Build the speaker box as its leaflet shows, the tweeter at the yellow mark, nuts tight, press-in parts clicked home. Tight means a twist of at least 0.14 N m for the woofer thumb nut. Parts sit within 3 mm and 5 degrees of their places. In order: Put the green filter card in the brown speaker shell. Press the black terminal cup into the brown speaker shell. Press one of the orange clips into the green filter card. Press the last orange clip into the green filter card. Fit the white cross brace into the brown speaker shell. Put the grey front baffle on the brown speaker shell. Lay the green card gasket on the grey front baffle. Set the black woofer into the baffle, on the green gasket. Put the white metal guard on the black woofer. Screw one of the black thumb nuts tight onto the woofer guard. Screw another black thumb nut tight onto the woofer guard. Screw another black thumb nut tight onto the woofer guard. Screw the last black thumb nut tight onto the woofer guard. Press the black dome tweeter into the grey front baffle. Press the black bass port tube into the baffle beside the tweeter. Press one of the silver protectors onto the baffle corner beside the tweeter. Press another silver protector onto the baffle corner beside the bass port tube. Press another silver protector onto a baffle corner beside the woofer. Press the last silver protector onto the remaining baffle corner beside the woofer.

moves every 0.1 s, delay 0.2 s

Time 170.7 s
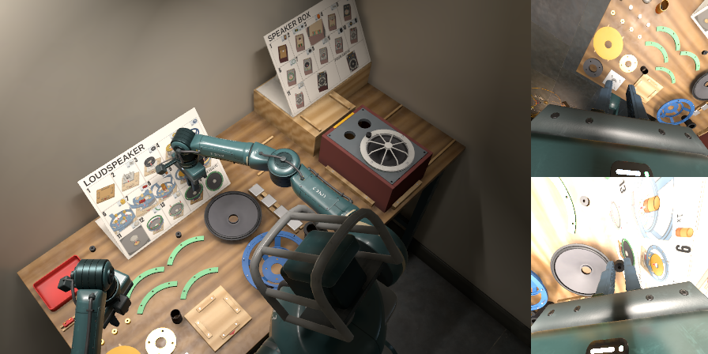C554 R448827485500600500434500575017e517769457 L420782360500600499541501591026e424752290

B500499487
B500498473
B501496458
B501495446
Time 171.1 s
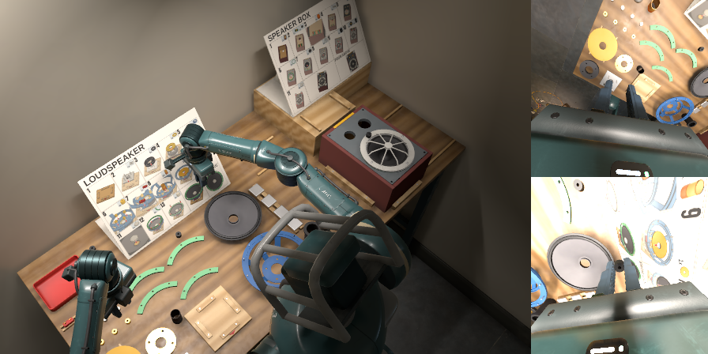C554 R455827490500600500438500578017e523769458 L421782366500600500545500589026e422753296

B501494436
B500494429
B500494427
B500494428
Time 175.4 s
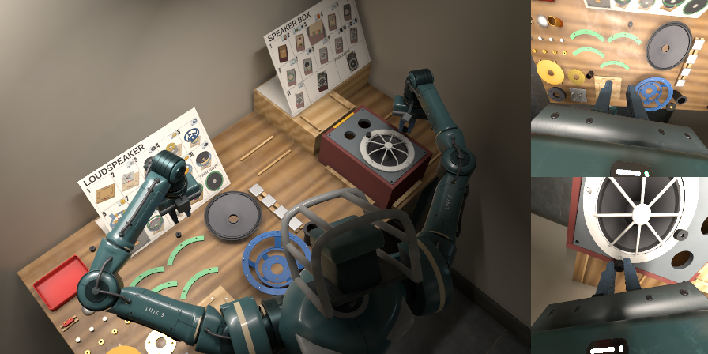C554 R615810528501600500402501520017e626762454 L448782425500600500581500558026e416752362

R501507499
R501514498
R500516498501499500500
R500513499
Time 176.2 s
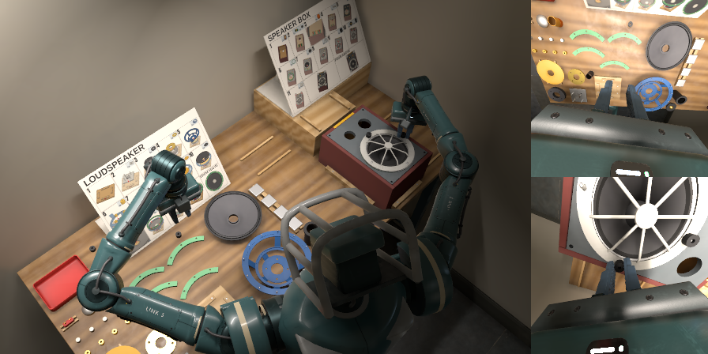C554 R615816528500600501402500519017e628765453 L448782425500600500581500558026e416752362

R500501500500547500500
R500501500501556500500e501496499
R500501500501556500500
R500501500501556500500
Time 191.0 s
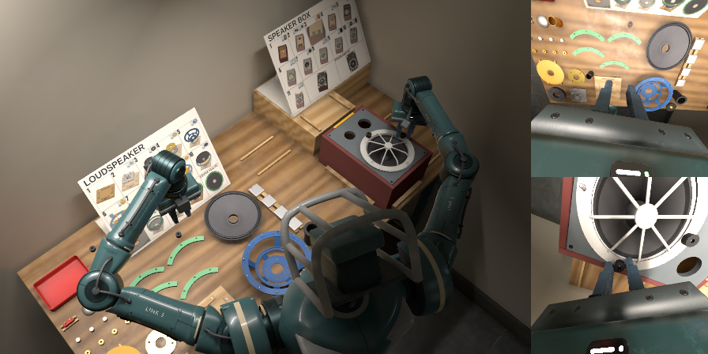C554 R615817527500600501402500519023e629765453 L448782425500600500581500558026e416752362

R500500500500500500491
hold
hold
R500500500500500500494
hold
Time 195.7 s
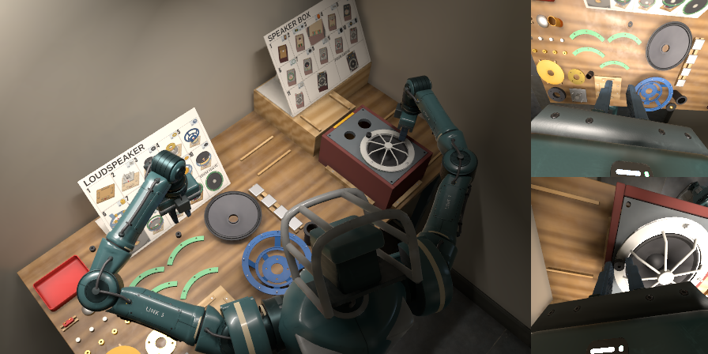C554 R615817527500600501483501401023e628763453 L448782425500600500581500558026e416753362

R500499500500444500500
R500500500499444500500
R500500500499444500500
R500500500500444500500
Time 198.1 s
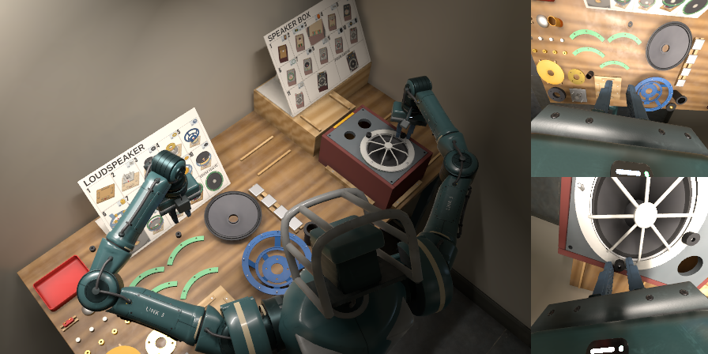C554 R615817528500600501402500519023e628764453 L448782425500600500581500558026e416753362

R501500500500500500491
hold
hold
R500500500500500500494
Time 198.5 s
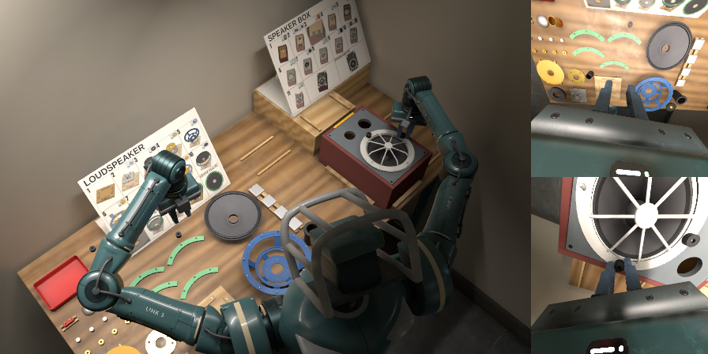C554 R615817527500600501402500519018e628764453 L448782425500600500581500558026e416753362

R500500500500504500500
R500500500500523500500
R500500500501544500500
R500500500501554500500
R500499500500555500500
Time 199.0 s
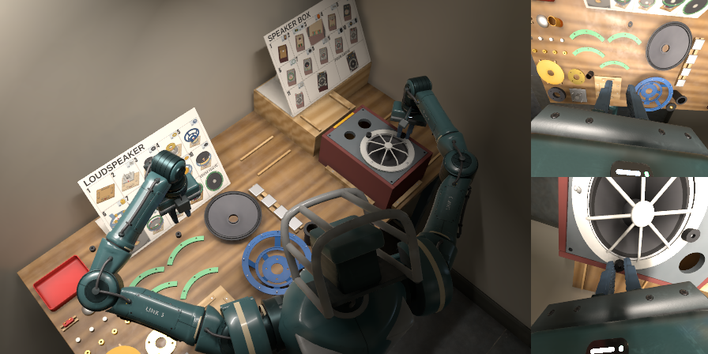C554 R615817527500600501406500533017e628764453 L448782425500600500581500558026e416753362

R500499500500556500500
R500499500501556500500
R500499500501556500500
R500499500501556500500
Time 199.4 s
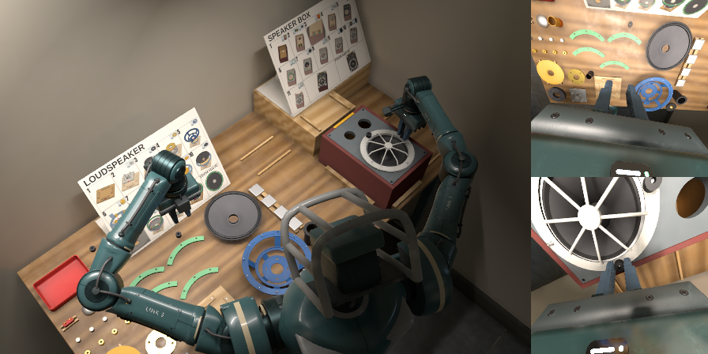C554 R615817528500600501469500595017e628764453 L448782425500600500581500558026e416753362

R500499500501556500500
R500499500501556500500e500496500
R500499500501557500500
R500499500501557500500
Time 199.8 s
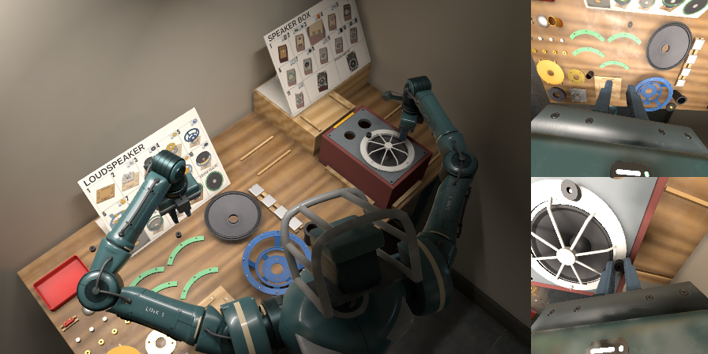C554 R615817528501600501540499592017e628764453 L448782425500600500581500558026e416753362

R500499500501556500500
R500499500501556500500
R500499500501556500500
R500499500501556500500
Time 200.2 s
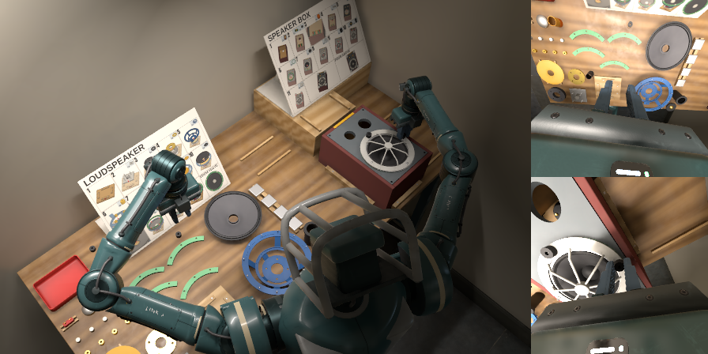C554 R615817528500600501598500521017e628764453 L448782425500600500581500558026e416752362

R500499500500556500500
R500499500500556500500
R500499500501556500500
R500499500501557500500e500495500
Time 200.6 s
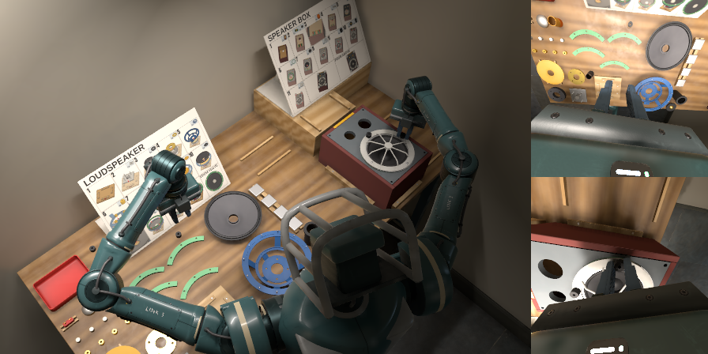C554 R615817528500600501581500442017e628764453 L448782425500600500581500558026e416752362

R500499500501556500500
R500499500500556500500
R499499500500556500500
R499499500501557500500
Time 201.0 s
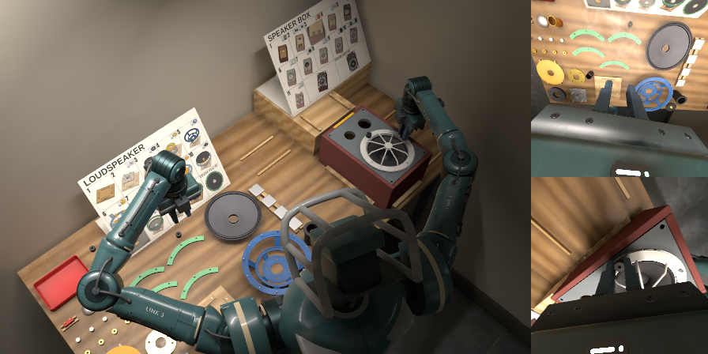C554 R615817528500600501521501402017e628762453 L448782425500600500581500558026e416753362

R500499500501556500500
R500499500501552500500
R500499500500533500500
hold
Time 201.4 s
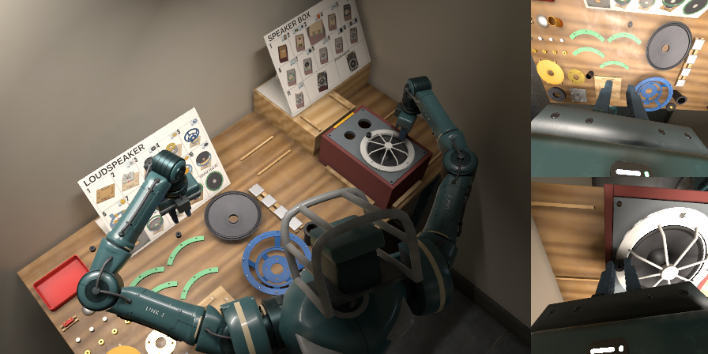C554 R615817528501600501441501419017e628762453 L448782425500600500581500558026e416752362

hold
hold
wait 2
R500498500
hold
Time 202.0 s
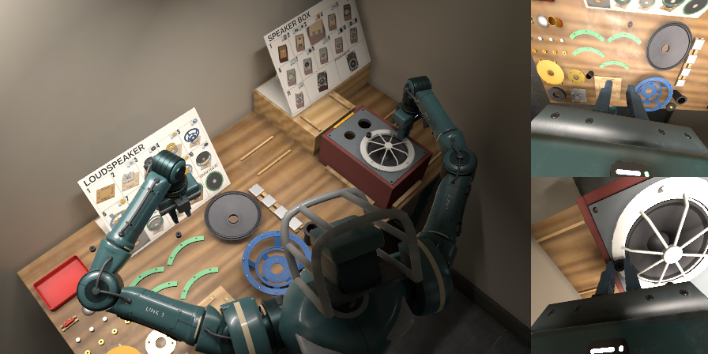C554 R615817528500600500421501439017e628762453 L448782425500600500581500558026e416752362

hold
R500498500501500500510
R500498500501500500506
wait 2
R500501500499488500500
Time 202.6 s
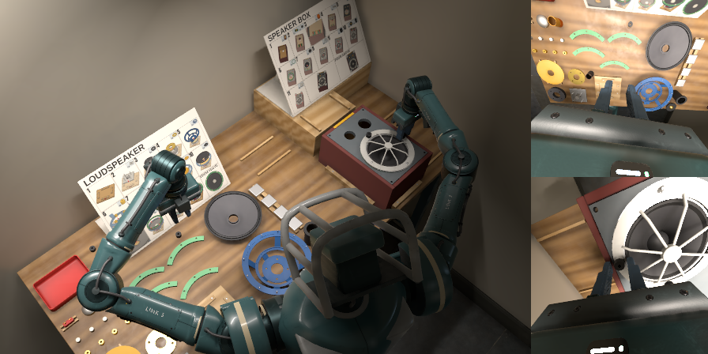C554 R615816528500600501421501439027e628762453 L448782425500600500581500558026e416752362

R500501499499466500500
R500500500499450500500
R500500500500444500500
R500500500500443500500
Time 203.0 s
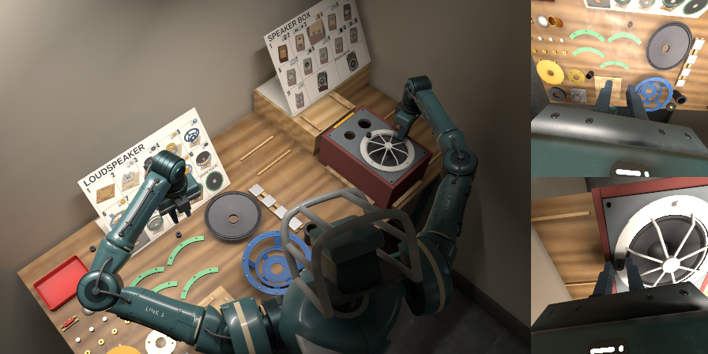C554 R615816528500600501453501412023e628762453 L448782425500600500581500558026e416752362

R500500500500444500500
R500500500499444499500
R500500500499444499500
R500500500499444500500e499498500
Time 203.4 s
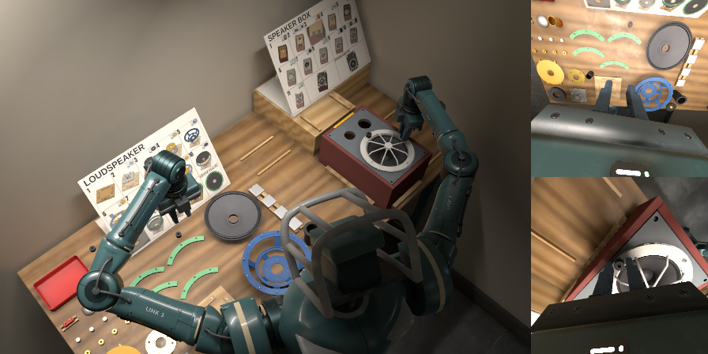C554 R615816527501600501535501406023e628763453 L448782425500600500581500558026e416752362

R500500500500443500500
R500500500500444500500
R500500500499444500500
R500500500499444500500
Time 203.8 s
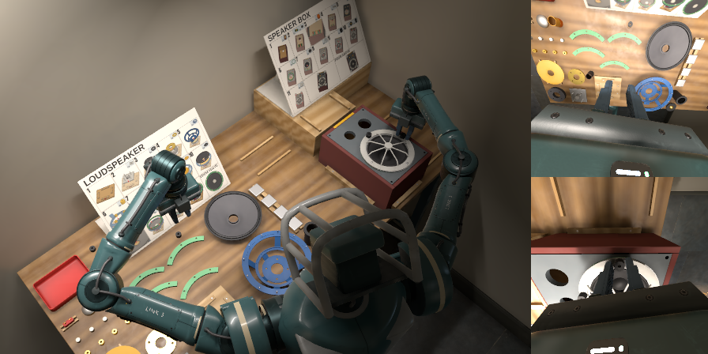C554 R615816527501600501593500464023e628763453 L448782425500600500581500558026e416752362

R499500500499444500500
R500500500499444500500
R500500500500444500500
R500500500500444500500
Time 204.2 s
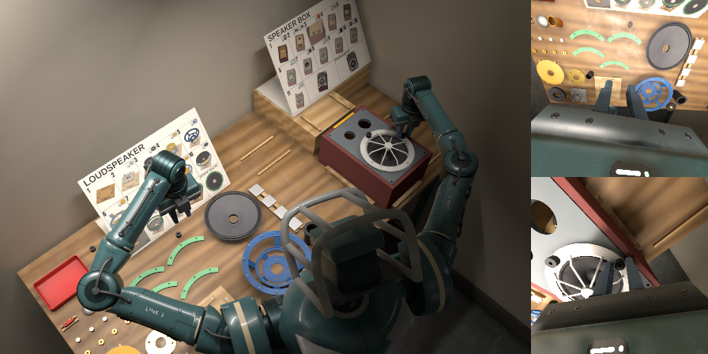C554 R615816527501600501594499534023e628764453 L448782425500600500581500558026e416752362

R500500500499444500500
R500500500499444500500
R500500500499444500500
R501500500499444500500
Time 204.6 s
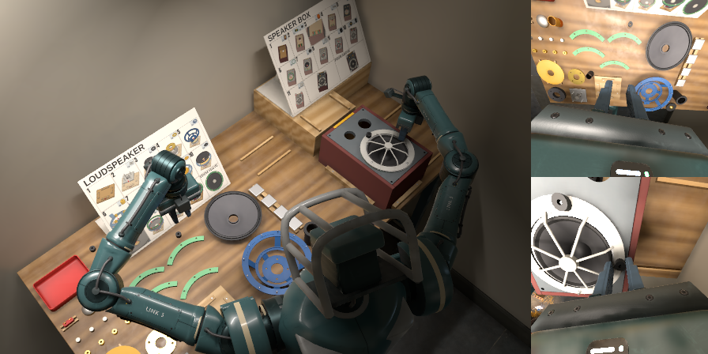C554 R615816527501600501527499596023e628764453 L448782425500600500581500558026e416752362

R500500500499443500500e499496499
R500500500500444500500
R500499500500444500500
R500500500499444500500
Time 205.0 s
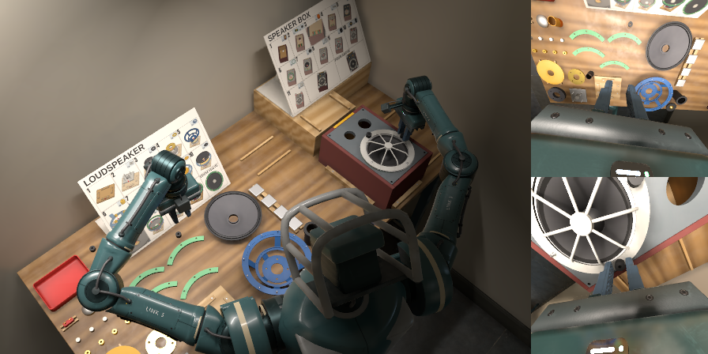C554 R615816527501600501447499585023e628764453 L448782425500600500581500558026e416753362

R500501500499444500500
R500500500499456500500
R500500500500479500500
hold
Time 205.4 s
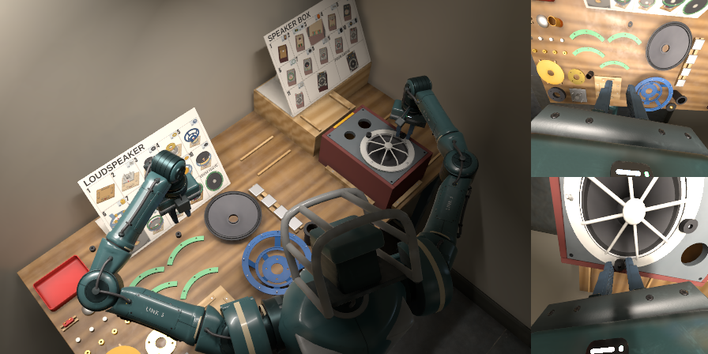C554 R615816527500600501403500524023e628764453 L448782425500600500581500558026e416753362

hold
R500500500500500500500
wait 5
R500501500
hold
hold
hold
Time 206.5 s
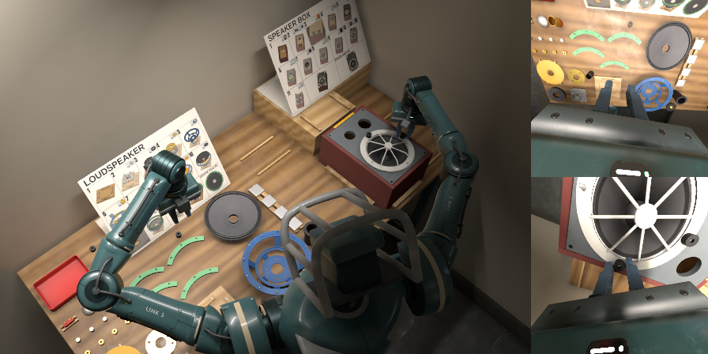C554 R615817527500600501402500519023e628764453 L448782425500600500581500558026e416753362

R500500500500500500477
hold
hold
hold
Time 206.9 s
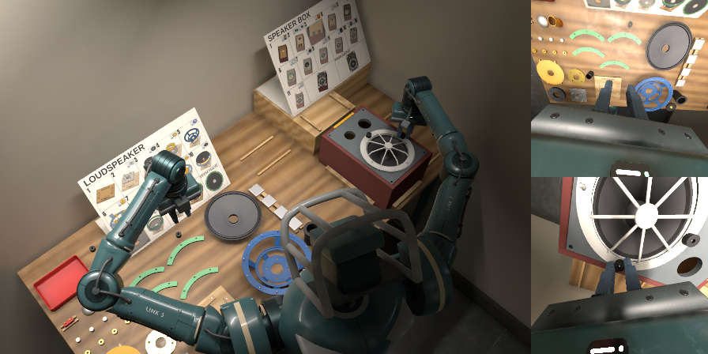C554 R615817527500600501402500519017e629764453 L448782425500600500581500558026e416753362

R500500500500512500500
R500500500500535500500
R500500500500551500500
R500500500501555500500
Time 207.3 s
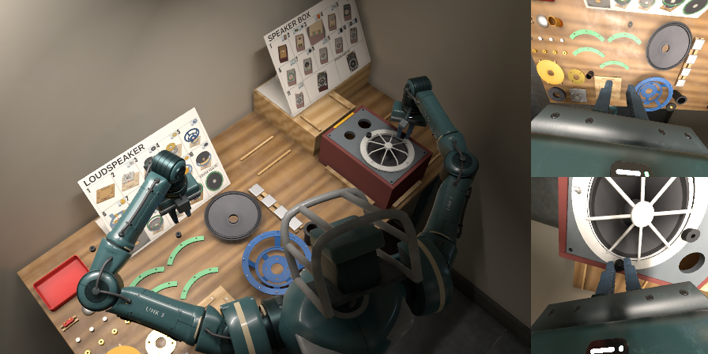C554 R615817527500600501405500533017e628764453 L448782425500600500581500558026e416753362

R500500500501556500500
R500500500501556500500
R500500500501557500500
R500500500501556500500
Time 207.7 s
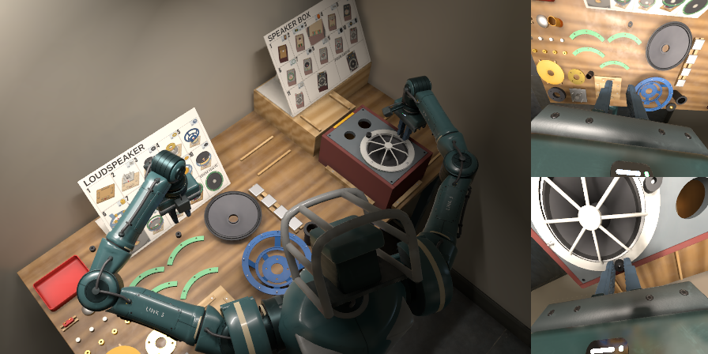C554 R615817527501600501469499595017e628764453 L448782425500600500581500558026e416753362

R500500500501556500500
R500499500501556500500e500497500
R500499500501556500500
R500499500501556500500
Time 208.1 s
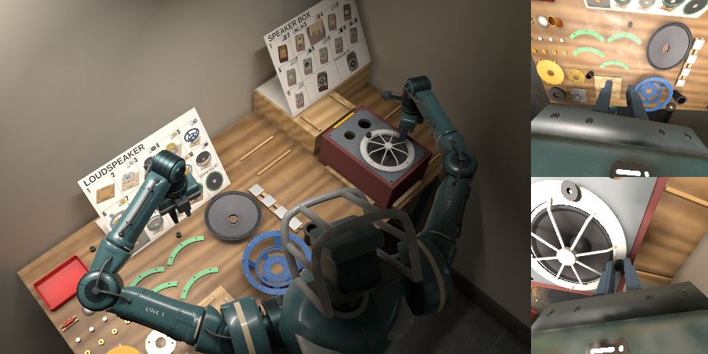C554 R615817528501600501541499591017e628765454 L448782425500600500581500558026e416753362

R500499499501556500500
R500499499501556500500
R500499499501556500500
R500499499501556500500
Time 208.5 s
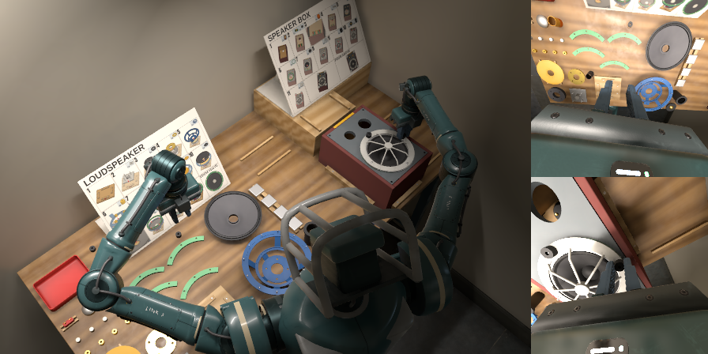C554 R615817528500600501598500521017e628764453 L448782425500600500581500558026e416752362

R500499499501557500500e500496501
R500499499500556500500
R500499499500556500500
R500499500501556500500
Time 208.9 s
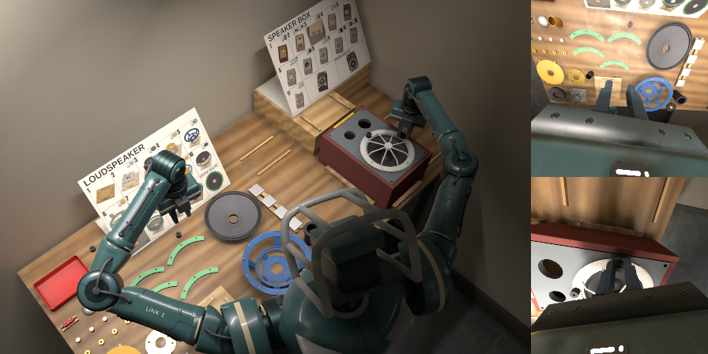C554 R615817527500600501581500441017e628763453 L448782425500600500581500558026e416753362

R500499500501557500500
R500499500500557500500
R500499500500557500500
R500500500501557500500
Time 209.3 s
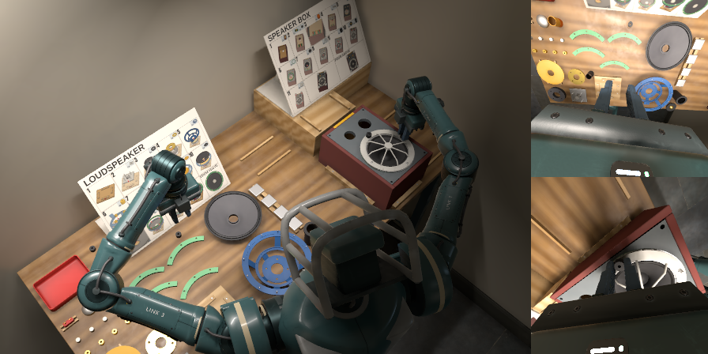C554 R615817528500600501512501401017e628763453 L448782425500600500581500558026e416753362

R500500500501557500500
R501500500500558500500
R500500500500544500500e499497499
R500500500500522500500
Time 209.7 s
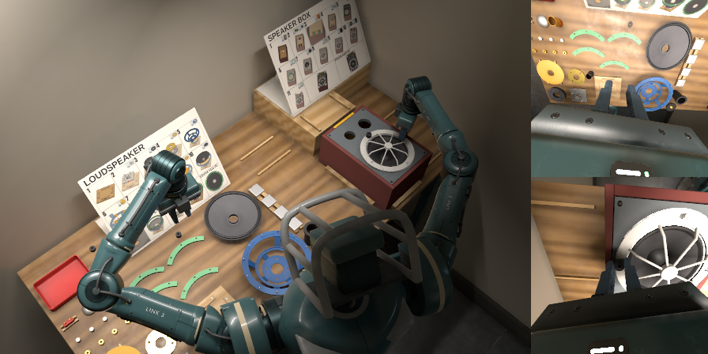C554 R615817527501600501434501425017e628763453 L448782425500600500581500558026e416753362

hold
hold
hold
R500500500501512500500
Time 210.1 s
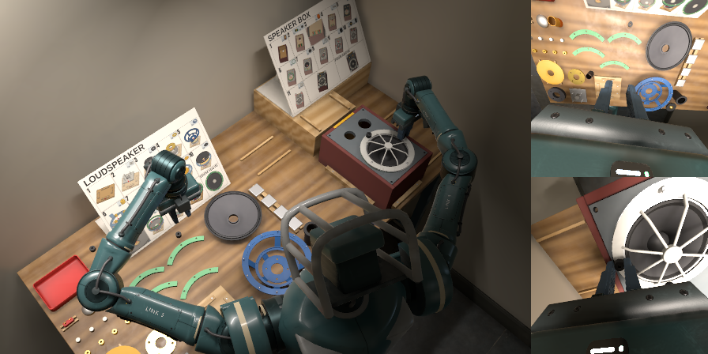C554 R615817527500600501421501439017e628762453 L448782425500600500581500558026e416752362

R500500500501522500500
R500500500500517500500
hold
hold
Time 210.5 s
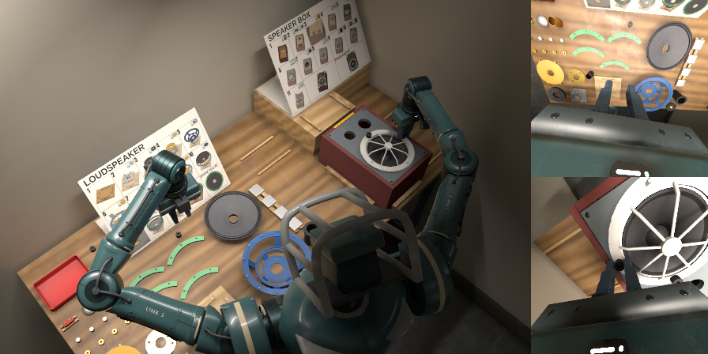C554 R615817527500600501410501456017e628762453 L448782425500600500581500558026e416752362

R500500500500500500510 L488506502502489500505
R500497500500500500509 L475512505503476499500
R499485499500499500500 L464517507504466498500
R497472496500496500500 L458520509505460499500
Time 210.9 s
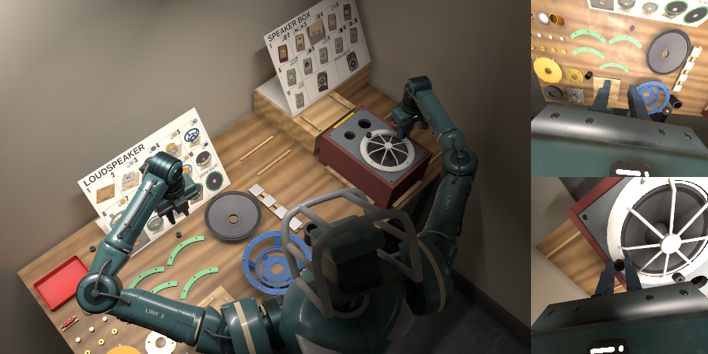C554 R615817527500600501410501457023e628762453 L444784425499600502574499567031e415753361

R491463487500487500500 L456521508506458498500
R484461478500478500500 L455521508506457497500e496509483
R478467468500470500500 L455521509506457497500e497508486
R473476462499464500500 L456520509506458496500e498507490
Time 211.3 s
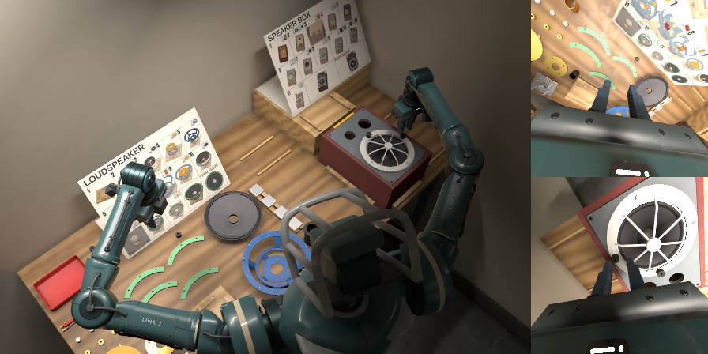C554 R611802522500600501419501441026e632756450 L424794429499600510516491598031e412760352

R471481459499460500500 L456521509507458495500
R471483458499459500500e514493489 L455521509507458494500
R470483457498459500500e510491490 L455521509507458493500
R470483457498459500500 L455521509507458492500
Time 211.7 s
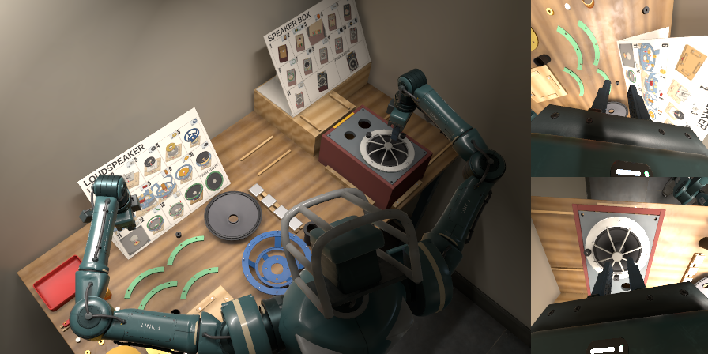C554 R600793505500600502463502407026e640752444 L405803432497598518454483587031e412763349

R470484458498459500500 L456521509507459491500
R470484458498459500500 L455521510507458490500
R469484458498459501500 L456525510507459490500
R471484460498461501500 L460530510507462490500
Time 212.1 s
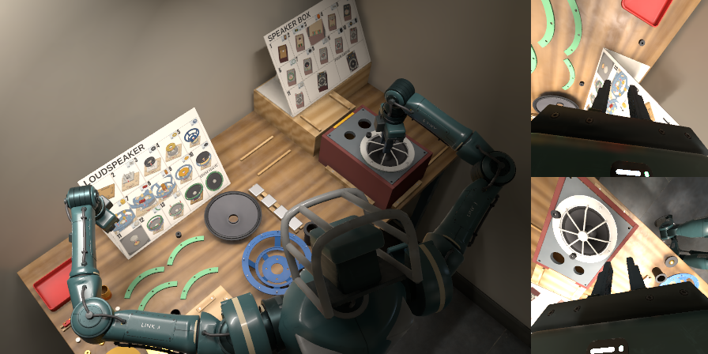C554 R588787489501600501516501401026e643750442 L387811435496597525414484548031e411765350

R476487467499468500500 L465537508507468491500
R482491475499476500500 L471544507506474492500e501513514
R490496487499487500500 L480548505504482495500e502514515
L489548505502489497500
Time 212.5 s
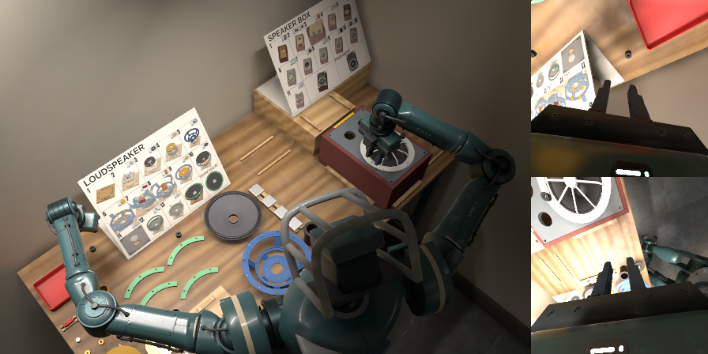C554 R577780473501600501562500422026e641748442 L371825438495595532400495497031e412770355

R500500499 L496543503501495499500
R500500500499500501500 L499532502
L500516501
L500505500
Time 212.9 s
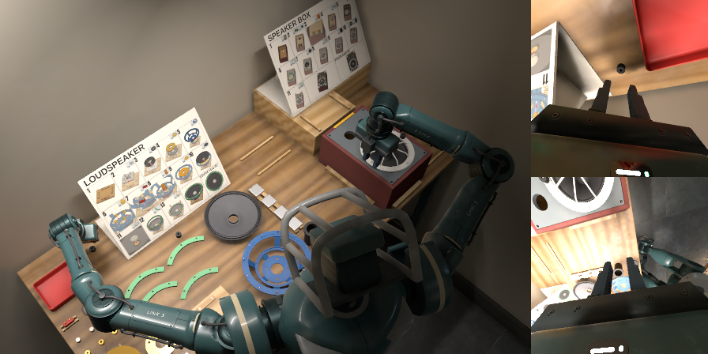C554 R576780471500600500568500427026e640747442 L366846439493594533402500482031e413778362

hold
hold
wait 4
L501510499500496500500
L501519498501492499500
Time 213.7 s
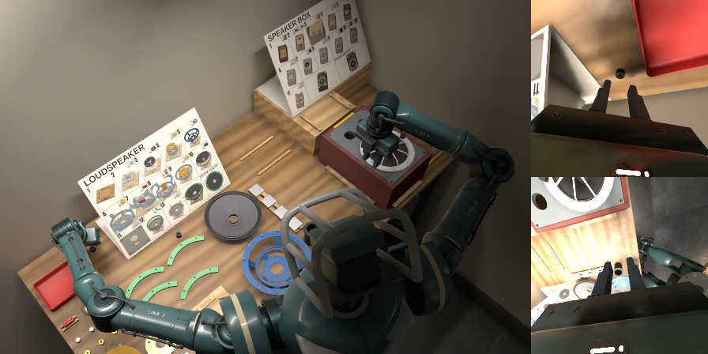C554 R576780471500600500568500427026e641747442 L366847439493594533402499482031e413779362

L501521498
L500517499500498500500
L500510500
hold
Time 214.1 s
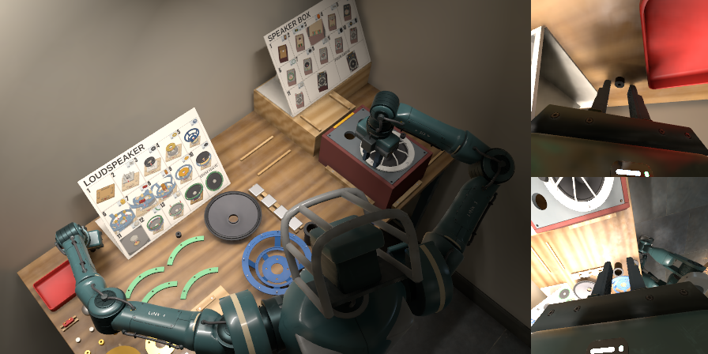C554 R576780471500600500568500427026e641747442 L366854438492594534403500475031e414782362

hold
L500500500500500500469
hold
hold
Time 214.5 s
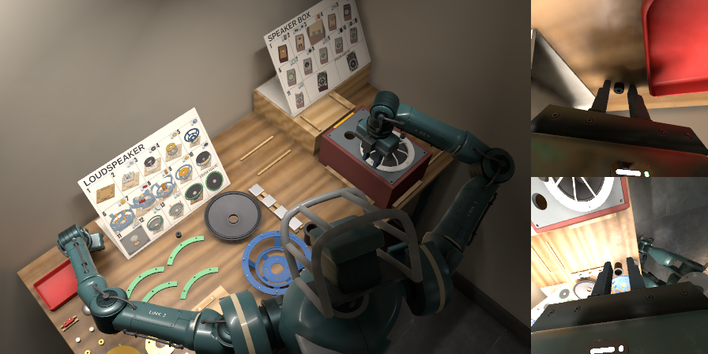C554 R576780471500600500568500427026e641747442 L366856438491594533403500475031e414782362

hold
L500498500
L501488500
L500475500
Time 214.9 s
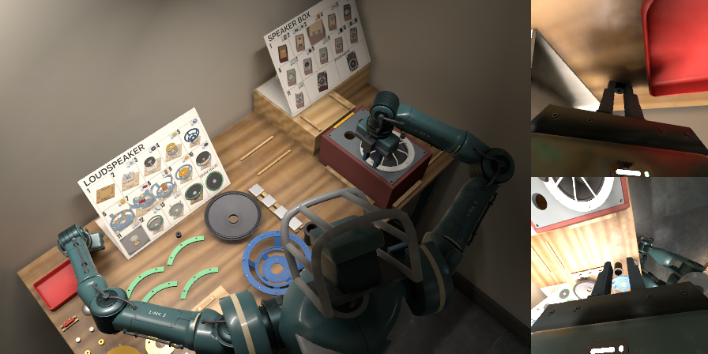C554 R576780471500600500568500427026e641747442 L366856438491594533403500475017e414782362

L500466500
L500462499e496482494
L501461499
L500459499
